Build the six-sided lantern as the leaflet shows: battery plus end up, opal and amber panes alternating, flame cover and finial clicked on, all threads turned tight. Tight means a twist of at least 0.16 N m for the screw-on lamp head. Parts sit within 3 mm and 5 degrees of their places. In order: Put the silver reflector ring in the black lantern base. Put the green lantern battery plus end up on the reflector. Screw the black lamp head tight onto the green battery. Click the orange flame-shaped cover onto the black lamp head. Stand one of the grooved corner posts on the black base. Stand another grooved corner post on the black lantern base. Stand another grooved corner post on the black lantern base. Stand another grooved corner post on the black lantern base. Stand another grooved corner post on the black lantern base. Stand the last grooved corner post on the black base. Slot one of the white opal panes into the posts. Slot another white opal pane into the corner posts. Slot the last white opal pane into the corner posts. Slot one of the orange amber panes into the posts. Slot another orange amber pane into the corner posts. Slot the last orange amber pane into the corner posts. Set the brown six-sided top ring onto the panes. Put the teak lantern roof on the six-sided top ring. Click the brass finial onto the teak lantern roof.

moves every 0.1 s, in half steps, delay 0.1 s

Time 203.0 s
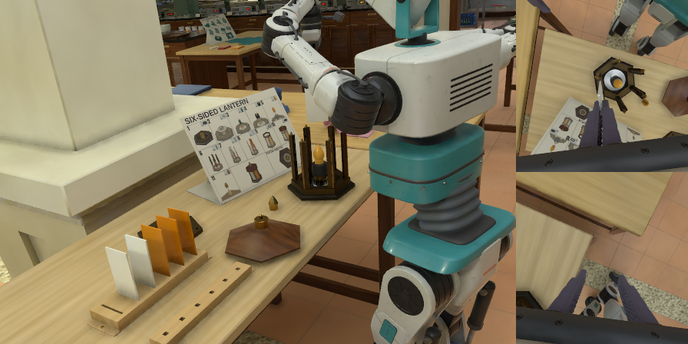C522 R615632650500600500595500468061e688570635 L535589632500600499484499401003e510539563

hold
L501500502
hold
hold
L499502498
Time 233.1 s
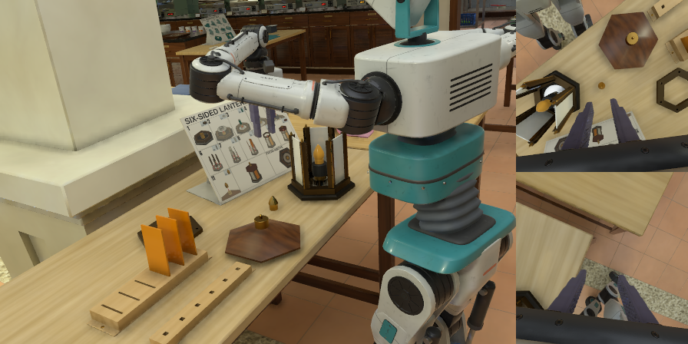C522 R615632650500600500595500468061e688570635 L489608580500600501416501446034e468552504

L410512403497478499500e498524397
L410510403498478501500
L410510403498478501500
L410512403498478501500
L410518403498478501500
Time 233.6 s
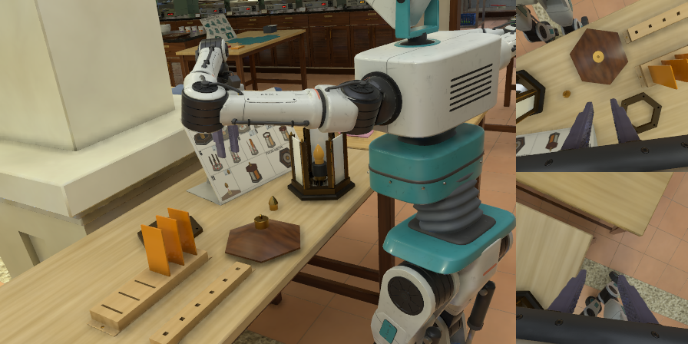C522 R615632650500600500595500468061e688570635 L464610554501600501429501430034e470559478

L413524404498478501500
L414534406498480501500
L419544412498482501500
L437558432498486501500
L459568455499492503500
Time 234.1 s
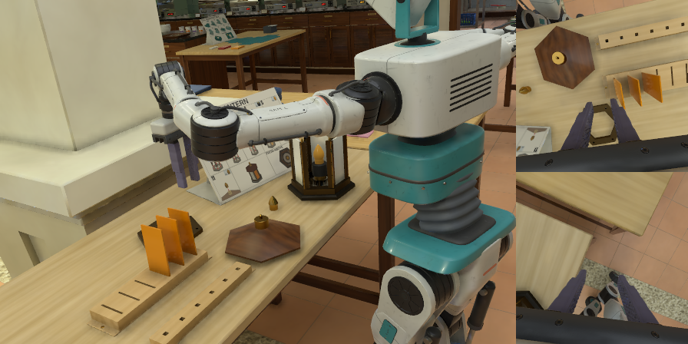C522 R615632650500600500595500468061e688570635 L443618531501600501442501418034e475565464

L478574477
L492574493
L500560500
L501542502
L501520502
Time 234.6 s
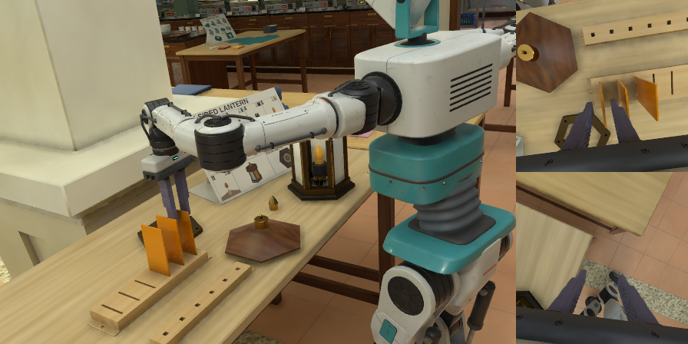C522 R615632650500600500595500468061e688570635 L437637524500600500445500416034e477569460

hold
hold
L500500500
L500500500500500500466
hold
hold
